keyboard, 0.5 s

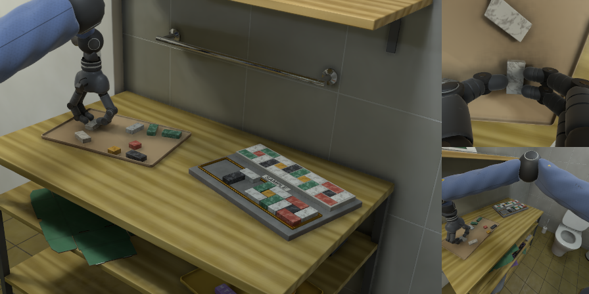R -363 769 1690, -1 100 0, -93 -1 37, 20, tips 0 -22 159, 15 20 160, -15 20 160. Base. Camera 793, 2 44 90, 100 -5 0

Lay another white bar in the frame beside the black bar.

> d13 r23 s10 q3 x15
